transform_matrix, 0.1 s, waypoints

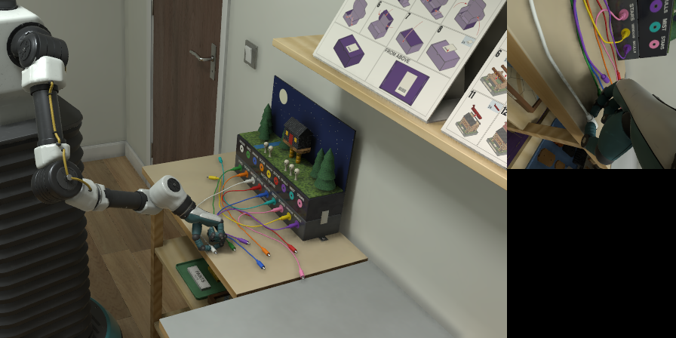R 306 -556 1, -11 -58 -81, 98 -20 1, 1, tips 17 34 106, 19 57 107, 7 43 67, -10 40 59, -21 41 54. Base. Camera -640 -1692 1067, 60 64 -47, 75 -65 8
matrix: 0.163 0.980 -0.110 0.306 0.793 -0.197 -0.577 -0.556 -0.587 0.007 -0.810 0.001; gripper: 0.001; thumb: 0.017 0.034 0.106; index: 0.019 0.057 0.107; middle: 0.007 0.043 0.067; ring: -0.010 0.040 0.059; little: -0.021 0.041 0.054
base: 0.000 0.000 0.000

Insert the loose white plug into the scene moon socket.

matrix: 0.165 0.980 -0.113 0.306 0.793 -0.200 -0.575 -0.555 -0.586 0.006 -0.810 0.000; gripper: 0.000; thumb: 0.017 0.035 0.106; index: 0.019 0.056 0.107; middle: 0.007 0.043 0.066; ring: -0.010 0.040 0.058; little: -0.021 0.041 0.053
